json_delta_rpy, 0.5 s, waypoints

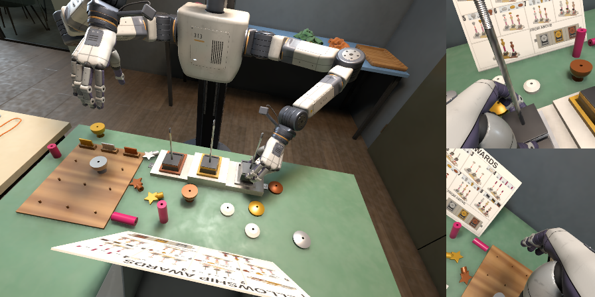R 619 -160 1110, 0 0 -100, 100 0 0, 96, tips 15 -12 123, 21 106 124, 4 106 125, -13 107 122, -28 104 102. L 565 246 859, 1 -45 -89, -100 -2 0, 45, tips 16 -16 124, 23 -76 125, 6 -75 126, -10 -43 56, -22 -41 51. Base. Camera 1067 156 1417, -72 -2 -69, -14 98 12

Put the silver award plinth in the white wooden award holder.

{"right": {"position": {"x": -1.1, "y": 0.2, "z": 0.7}, "rotation": {"roll": 0.0, "pitch": -0.1, "yaw": 0.0}}, "left": {"position": {"x": -1.2, "y": -5.1, "z": -1.7}, "rotation": {"roll": -0.3, "pitch": -0.5, "yaw": -1.2}, "grip": 0.31, "thumb": {"thumb_x": 1.0, "thumb_y": -23.0, "thumb_z": -5.0}, "index": {"index_x": -1.0, "index_y": 11.1, "index_z": -2.0}, "middle": {"middle_x": -0.2, "middle_y": 11.8, "middle_z": -3.2}, "ring": {"ring_x": -0.1, "ring_y": -0.2, "ring_z": -0.1}, "little": {"little_x": 0.4, "little_y": 0.0, "little_z": -0.1}}, "base": {"forward": 0.0, "left": 0.2, "turn_left": 0.0}}
